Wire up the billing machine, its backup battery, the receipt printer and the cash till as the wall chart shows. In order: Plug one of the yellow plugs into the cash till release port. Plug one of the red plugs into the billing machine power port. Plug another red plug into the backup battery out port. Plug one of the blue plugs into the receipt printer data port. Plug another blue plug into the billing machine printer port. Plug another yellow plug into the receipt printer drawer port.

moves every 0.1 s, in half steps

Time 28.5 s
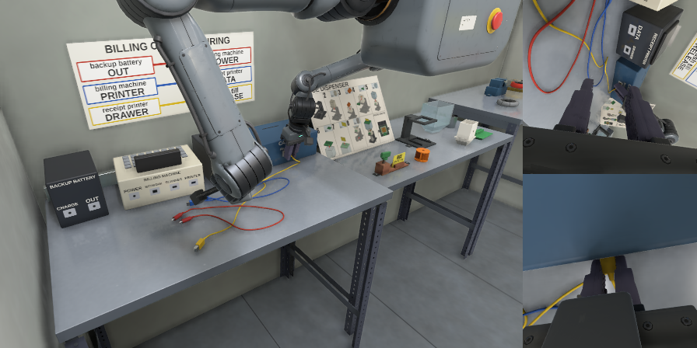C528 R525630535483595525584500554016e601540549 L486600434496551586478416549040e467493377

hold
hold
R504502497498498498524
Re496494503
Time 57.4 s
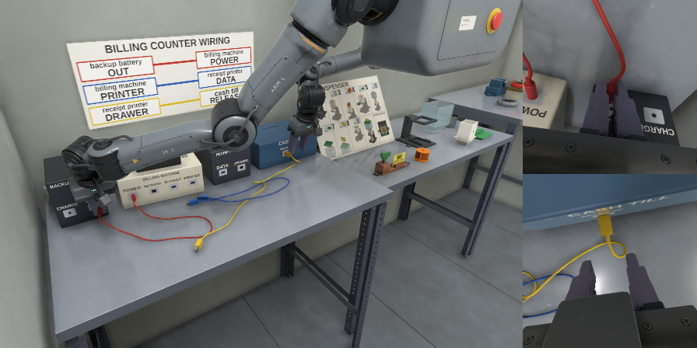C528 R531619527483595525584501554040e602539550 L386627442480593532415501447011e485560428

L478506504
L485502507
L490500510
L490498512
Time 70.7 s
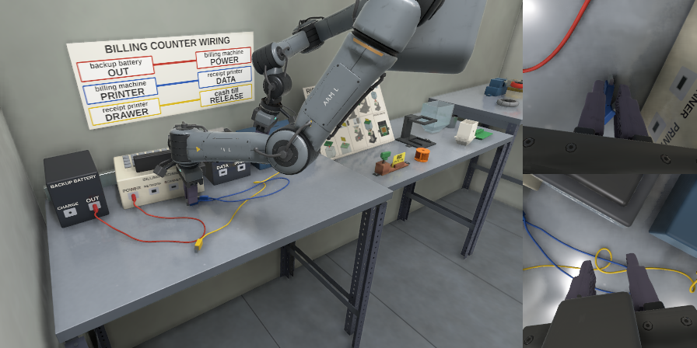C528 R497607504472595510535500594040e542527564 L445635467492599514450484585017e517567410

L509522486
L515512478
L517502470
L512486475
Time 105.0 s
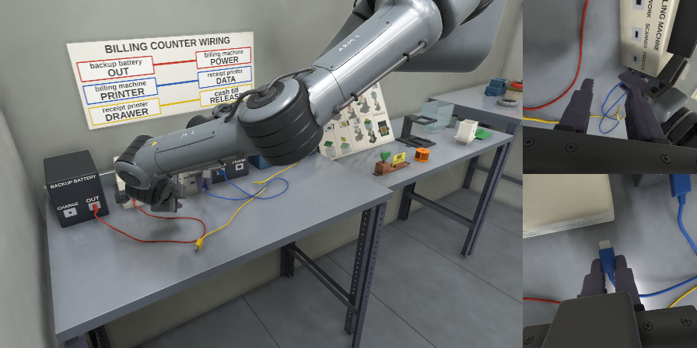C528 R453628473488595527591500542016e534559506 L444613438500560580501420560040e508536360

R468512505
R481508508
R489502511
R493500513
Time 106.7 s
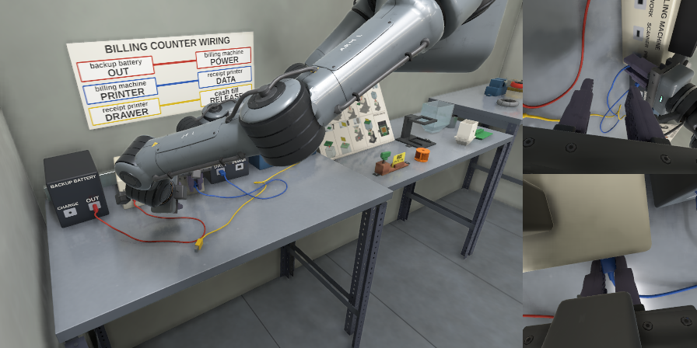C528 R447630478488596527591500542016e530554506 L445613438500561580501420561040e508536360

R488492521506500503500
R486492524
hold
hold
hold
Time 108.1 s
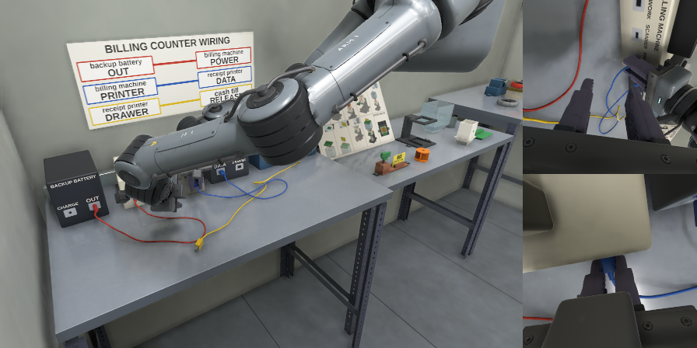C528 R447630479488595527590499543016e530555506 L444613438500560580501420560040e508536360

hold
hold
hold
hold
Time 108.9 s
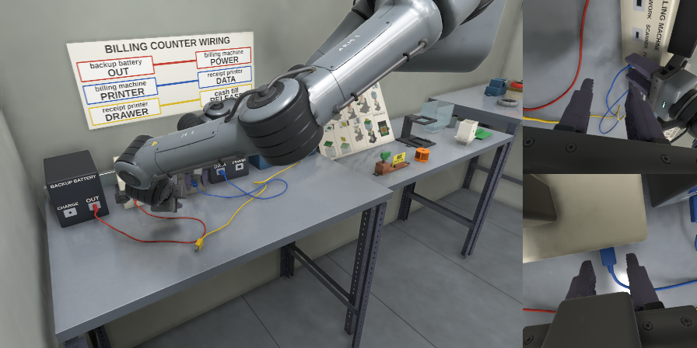C528 R448626477488596526590500543040e531556506 L444613438500560580501420560040e508536360

R519458466502502500500
R516466464
R511478473
R507488487
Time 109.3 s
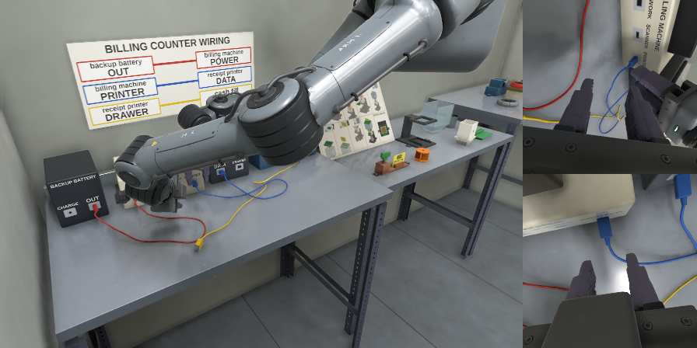C528 R451619470488595527590499543040e533557504 L444613438500561580501420560040e508536360

hold
hold
hold
L502502496498494496500
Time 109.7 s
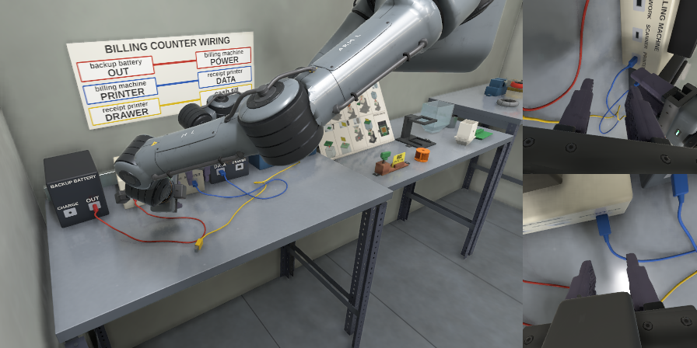C528 R451619470488595527590499543040e533557504 L444613438500561580500420561040e508536360

L503502494493488493500
L505504489489482491500
L507504485487476489500
L508504481485472488500
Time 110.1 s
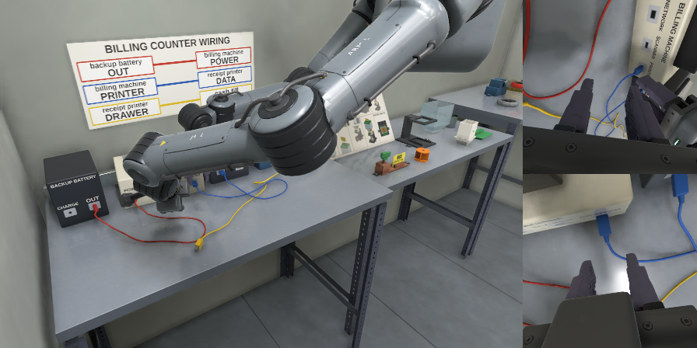C528 R451619470488595527590499543040e533557504 L445614435493568573484427566040e512537355

L510504481482470486500
L508506481482470484500
L508508481482472486500
L510508481482472486500
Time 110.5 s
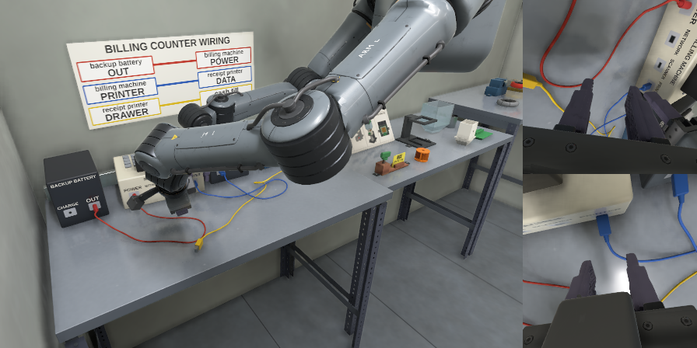C528 R451619470488595527590499543040e533557504 L447615431486578561461439569040e516538350

L512510481482470486500
L510510481482470486500
L510510481482472486500
L510510481484472486500
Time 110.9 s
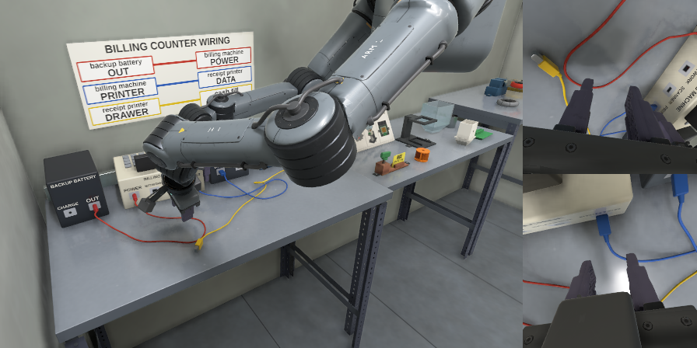C528 R451619470488595527590499543040e533557504 L450618427483587547440453565040e517538349

L512510481484470486500
L514512480482470484500
L514514480482472484500
L512514481482472486500
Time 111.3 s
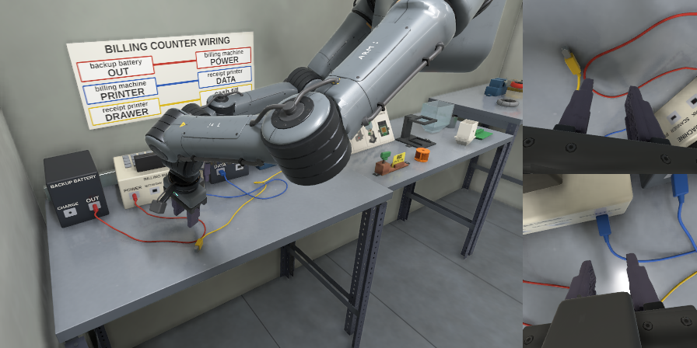C528 R451619470488595527590499543040e533557504 L453620422485594531422469554040e516538351

L512514479482470486500
L512514479482470486500
L514514480482472486500
L516514480482472484500
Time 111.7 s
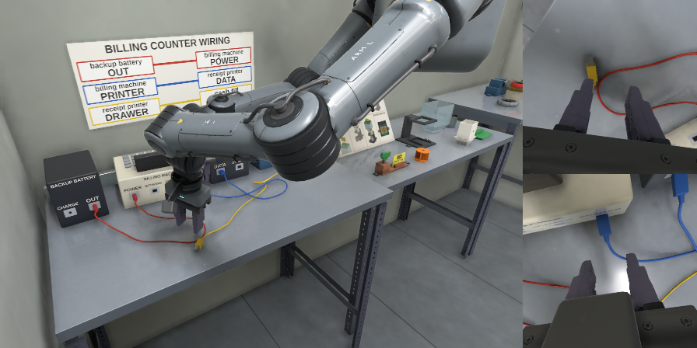C528 R451619470488595527590499543040e533557504 L456623418490598516409485538040e513539355

L514516478482470484500
L512516483482472486500
L512514485485476488500e481496528
L511510489489484491500e482490518
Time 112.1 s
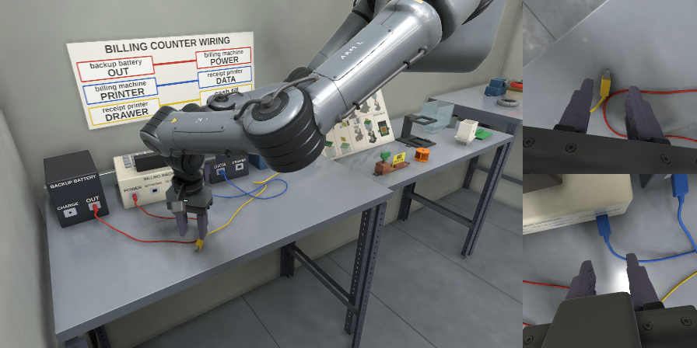C528 R451619470488595527590499543040e533557504 L458627414498600503402498520040e510539362

L507506491491490495500e487490511
L504504496496494496500
L500500500
hold
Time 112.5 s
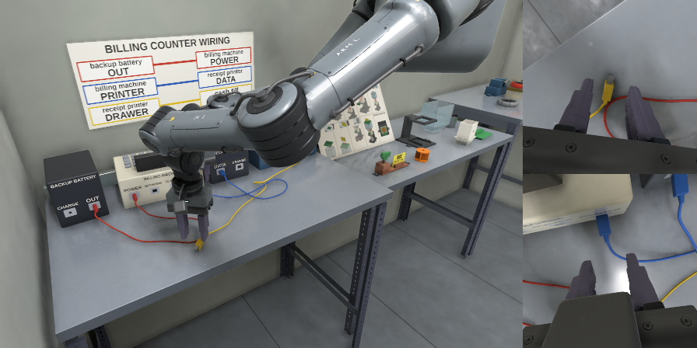C528 R451619470488595527590499543040e533557504 L459627413500600500401500516040e508538364

hold
L500516500500500500489
L500532500500502500487
L502538500
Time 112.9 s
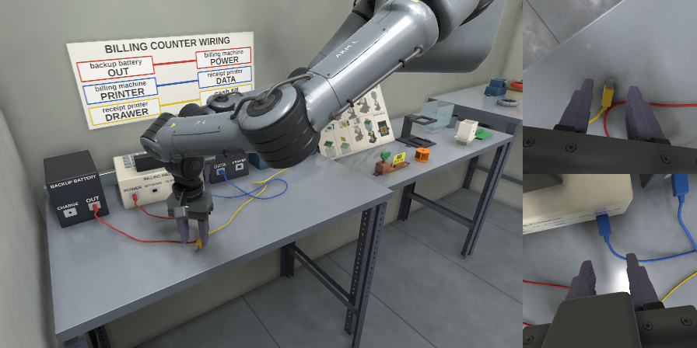C528 R451619470488595527590499543040e533557504 L459632413501600500401501517040e508539365

L500534500
L500530500
L500524500500500502500
L500514498
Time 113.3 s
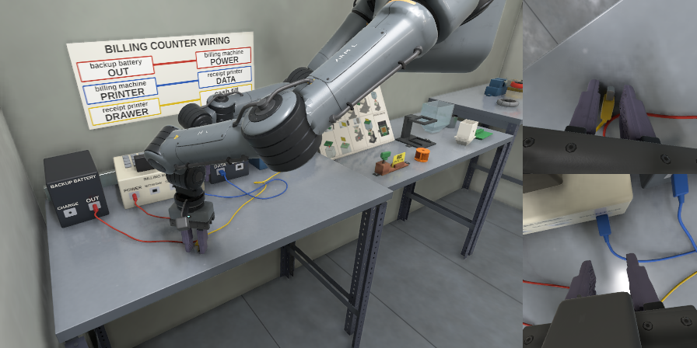C528 R451619470488595527590499543040e533557504 L459638413500600500401500517027e509542367

hold
hold
L500500500500500500473
hold
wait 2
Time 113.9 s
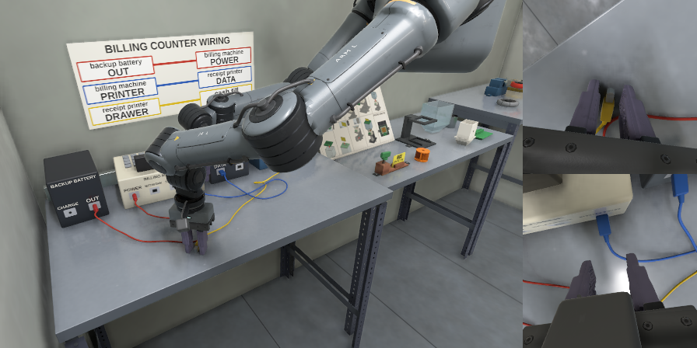C528 R451619470488595527590499543040e533557504 L459638413500600500401500517021e509542367

hold
hold
hold
hold
R502498498500498500500 L500482502
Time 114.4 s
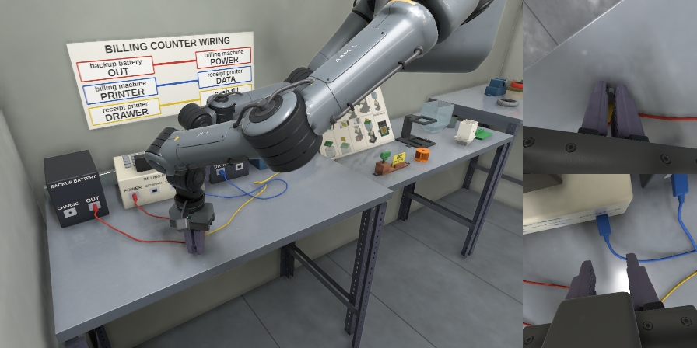C528 R451619470488595527590499543040e533557504 L459638413500600500401500517012e509542367

R506496497498496500500 L500464504502502500500
R510494495498494502500 L501456510508510503500
R514494495498492502500 L504462518517518506500
R517492490496492502500 L504472524521522508500
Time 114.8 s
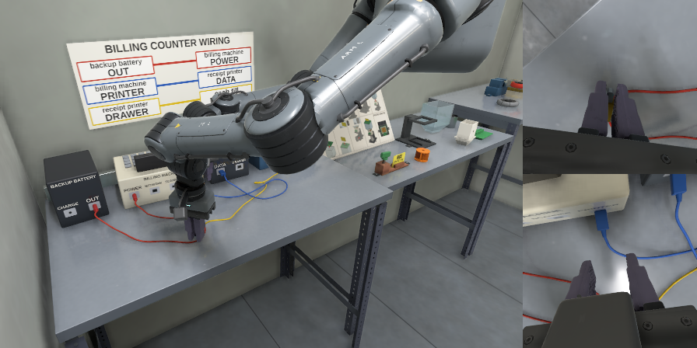C528 R454617469485596525588501547040e536560506 L459629416497600508404495526012e510539361

R519490490496490502500 L505480528523524510500
R521486490496488502500 L505482530523526512500
R525486489496488502500 L507484527523526510500
R527484487496486502500 L507484527523524510500
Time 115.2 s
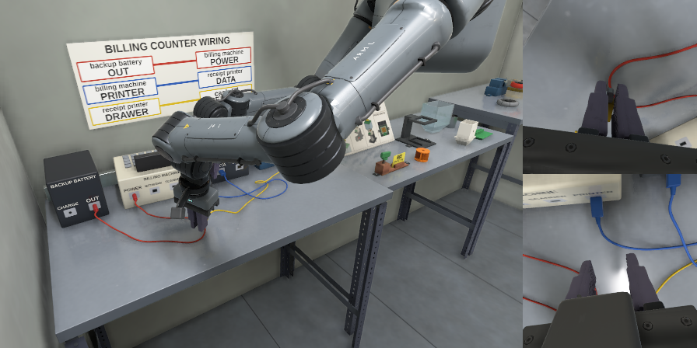C528 R459614466481596521583505555040e541564508 L461625422493596526411482542012e514539353

R527484487496486502500 L507484527525524509500
R529484485496486502500 L507484527525526509500
R529484485494486503500 L505484528523526510500
R527484487494486505500 L507484527523524510500
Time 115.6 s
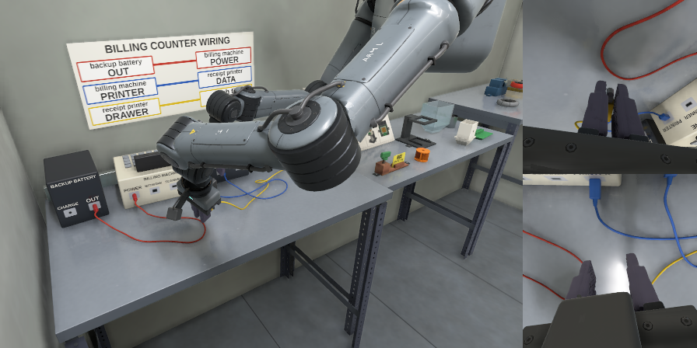C528 R465610463477596514577509564040e547568510 L462621428493589545423467554012e518539349

R527484487496486504500 L509486529523524510500
R529484485496484502500 L509486527523526510500
R527482485494484503500 L507486527523526510500
R527484487494486503500e527512493 L507486525523524510500
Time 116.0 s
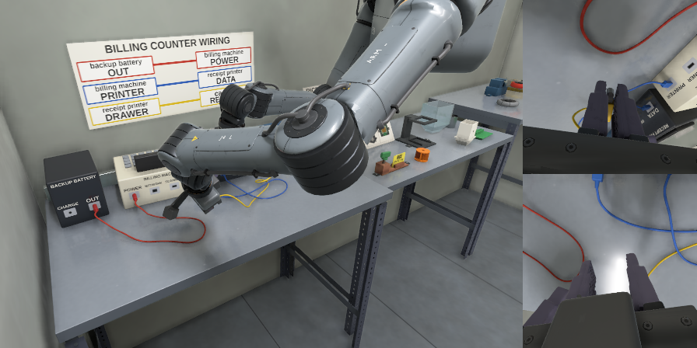C528 R471607460473596508568513572040e553571511 L464618435497579561437451560012e520540347

R529484487496486502500 L509486527523524510500
R529484485496486504500 L509486525523526510500
R527484485494486505500 L511486525523526510500
R525484487496486502500 L511486527523524510500
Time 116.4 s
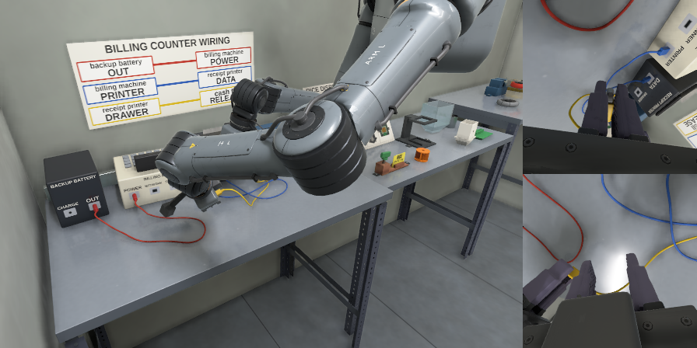C528 R477603457469595502560518578040e559574511 L466615440504567574453436561012e520540348

R523486488496488502500 L511486527523524510500
R521488488496490502500 L509486525523526510500
R517488492496492502500 L509488525523526510500
R515490492498492500500 L511488525523526510500
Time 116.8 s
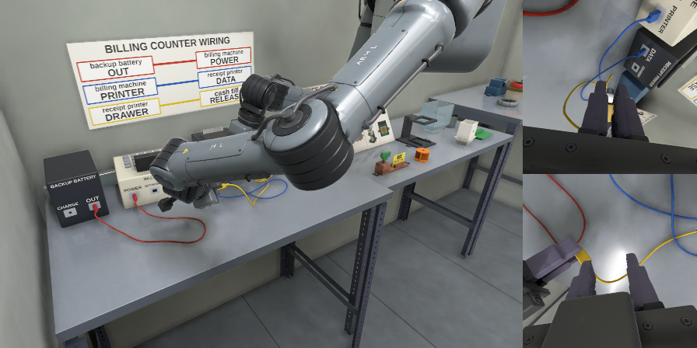C528 R482600455468595497553521582040e564575510 L468612446515554583470423556012e517541352

R514494495498494500500 L513488525523526510500
R510496495498496500500 L512490523523526510500
R506496497500496500500 L510490523523524510500
L510490523523524510500
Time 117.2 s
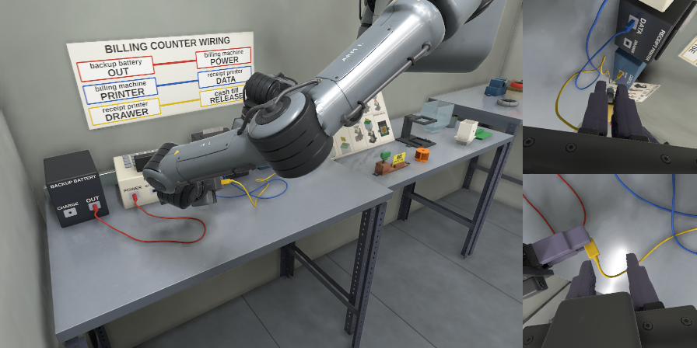C528 R484599454468594495550522584040e566576509 L471610451528540587487412545012e511541360

L512490523523526510500
L512492523523526510500
L510492523521524510500
L510492519519522508500
